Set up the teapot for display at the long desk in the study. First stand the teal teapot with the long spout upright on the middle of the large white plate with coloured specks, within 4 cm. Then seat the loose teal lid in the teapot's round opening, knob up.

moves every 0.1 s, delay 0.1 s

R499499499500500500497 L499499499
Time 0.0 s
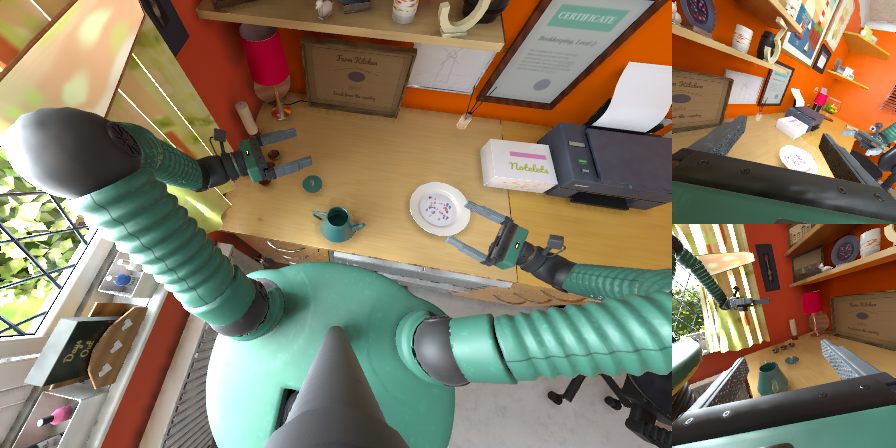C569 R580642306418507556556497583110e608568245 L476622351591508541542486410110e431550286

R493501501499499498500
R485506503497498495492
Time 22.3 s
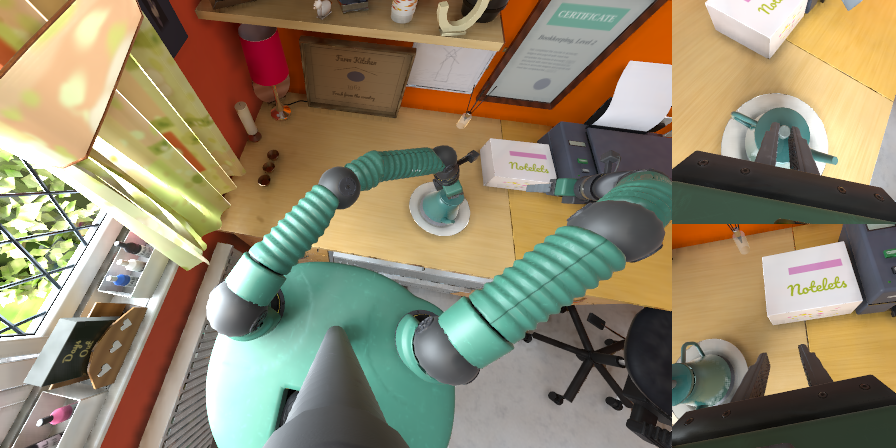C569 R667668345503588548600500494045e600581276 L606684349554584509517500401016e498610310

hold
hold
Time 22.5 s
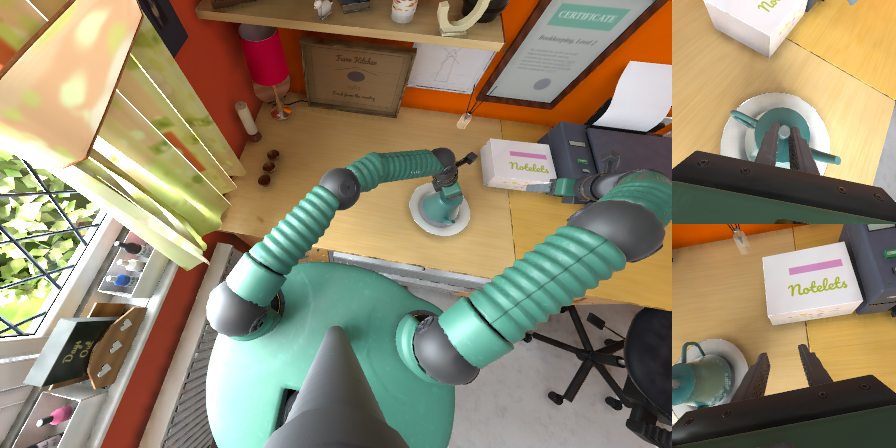C569 R667668345503588548600500494045e601581276 L606685349554584509517500401016e499610310

hold
hold
L498499498
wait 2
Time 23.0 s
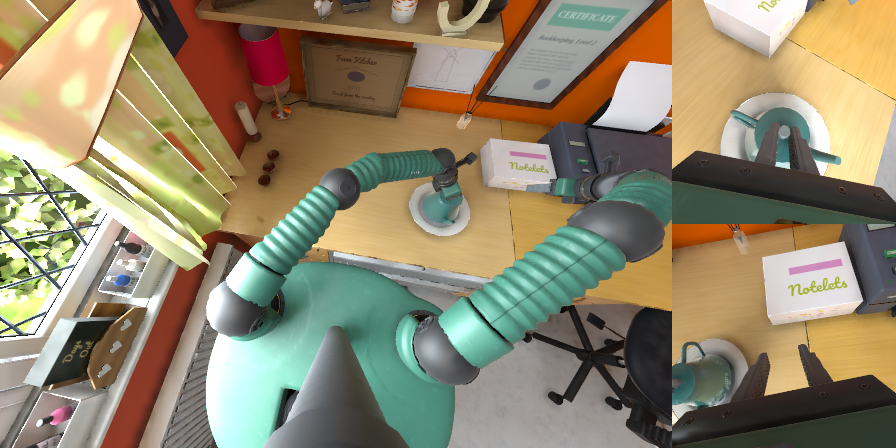C569 R667668345503588548600500494045e601581276 L606685349554584509517500401016e499610311

hold
L498499498500500500525
hold
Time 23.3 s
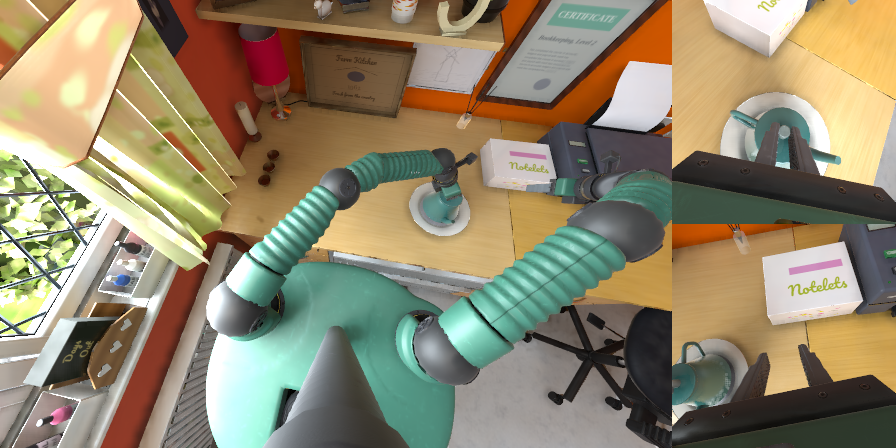C569 R667668345503588548600500494045e601581276 L606685349554584509517500401022e499610311

L498498499
hold
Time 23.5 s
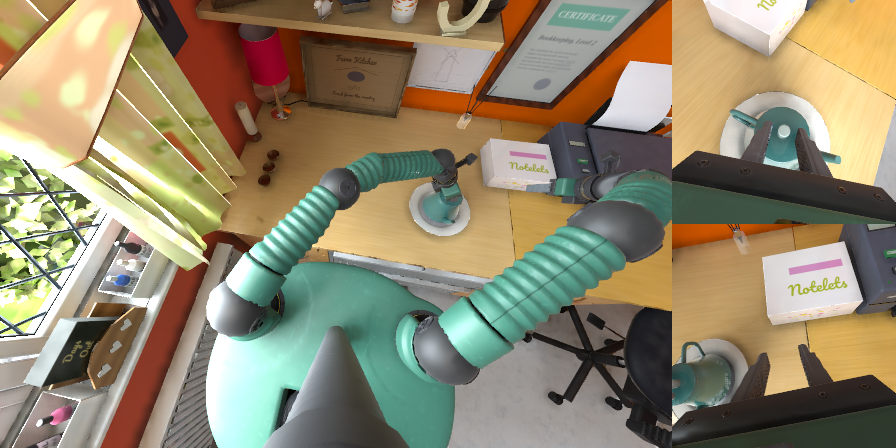C569 R667668345503588548600500494045e601581276 L605685349554584509517500401041e498610311

hold
hold
L496493498500500500507
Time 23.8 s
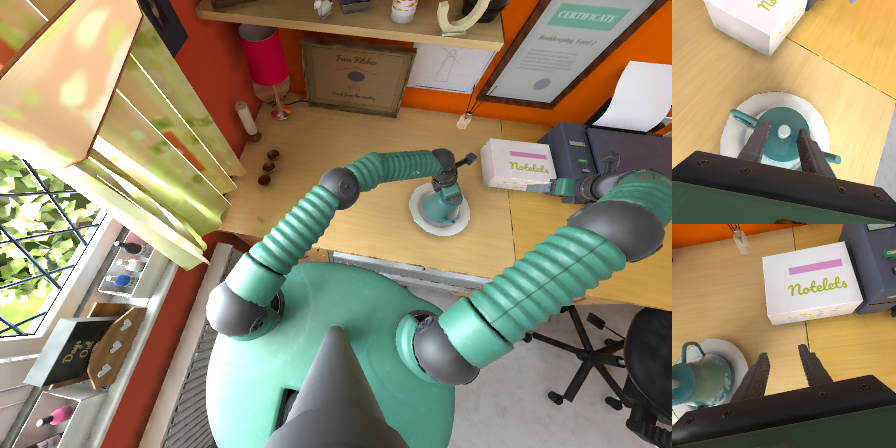C569 R667668345503588548600500494045e601581276 L605685349554584509517500401041e498610311

L492484498
L484474497500500500515e485473506
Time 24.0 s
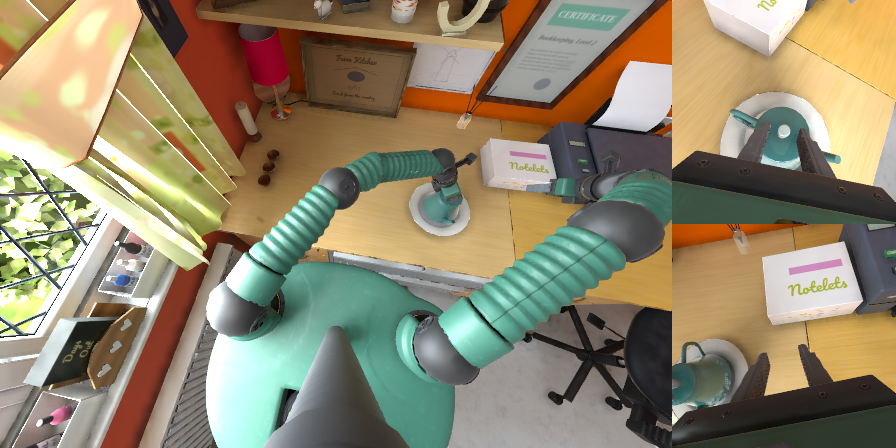C569 R667668345503588548600500494045e601581276 L605684348554584509517500401048e497607312

L475465495
L466462494500500500513
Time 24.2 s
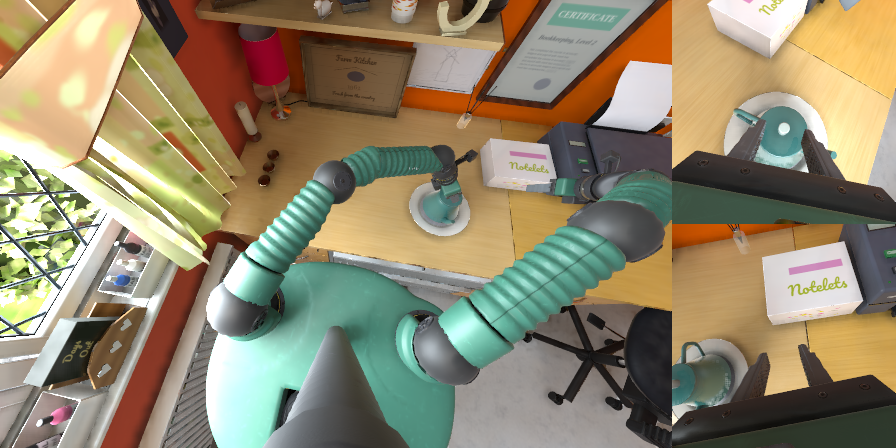C569 R667668345503588548600500494045e600581276 L601678348554584509517500401062e491599313

L461466492
L464473492499501500505
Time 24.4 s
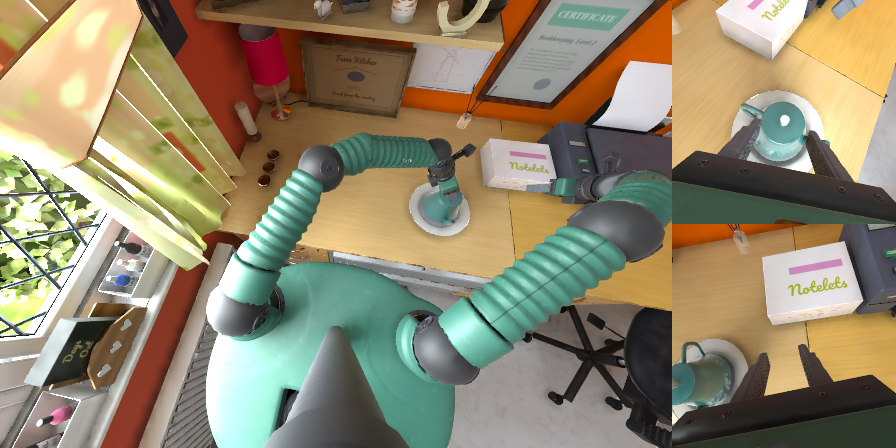C569 R667668345503588548600500494045e601581276 L594671347554584510517501402075e483589315

L474480494
L484488496
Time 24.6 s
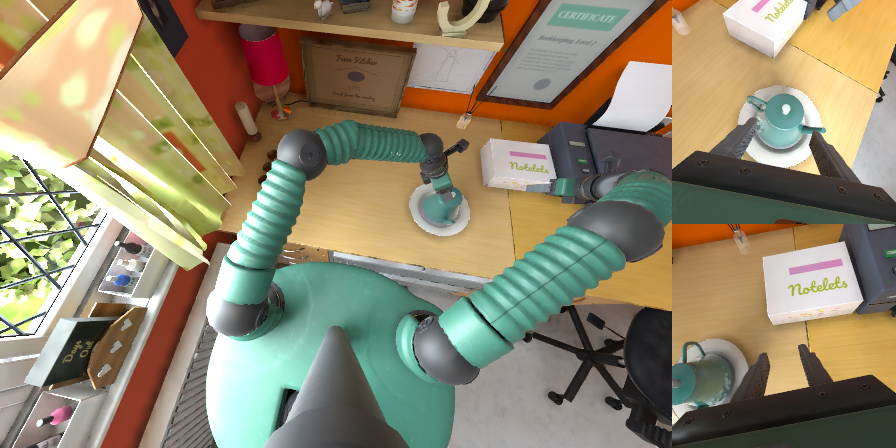C569 R668668345503588548600500494045e601581276 L587666345554583510517500401080e477584316

hold
hold
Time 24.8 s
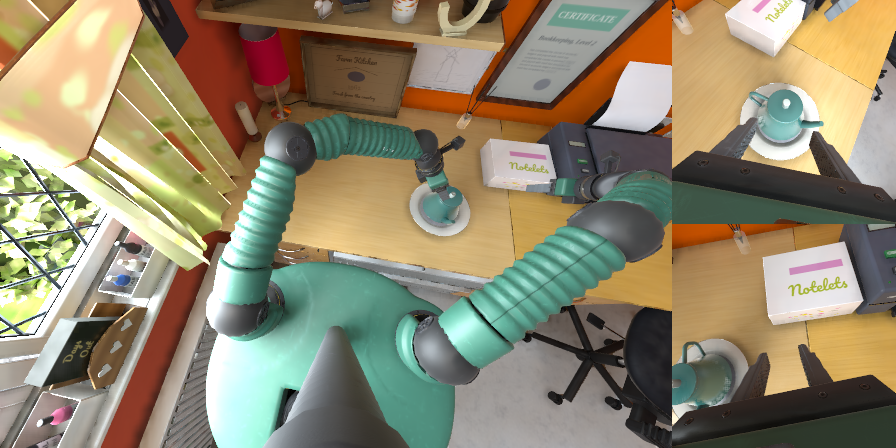C569 R668668345503588548600500494045e601581276 L585664345554583509517500401080e476583316

hold
hold
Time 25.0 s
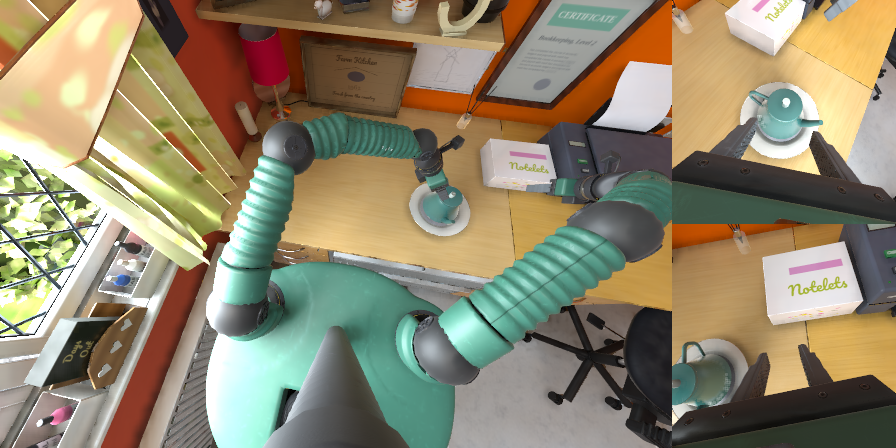C569 R668668345503588548600500494045e601581276 L585664345554584509517500401080e476583316

hold
L498498499
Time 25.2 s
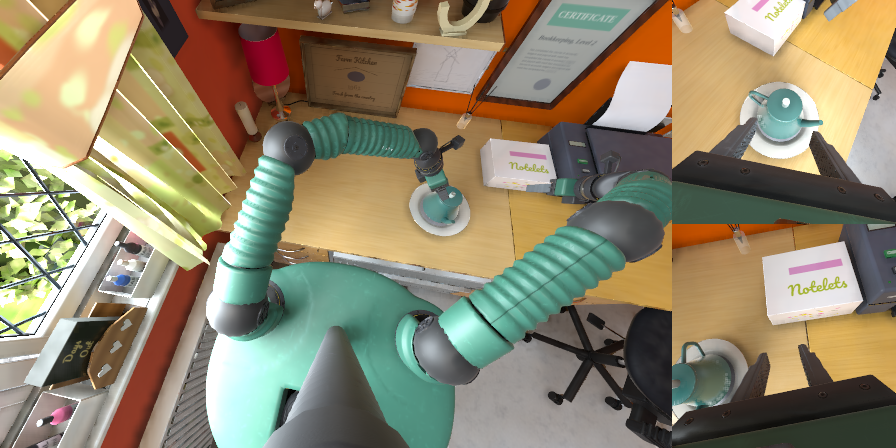C569 R668668345503588548600500494045e601581276 L585664345554584509517499401080e476583316

hold
hold
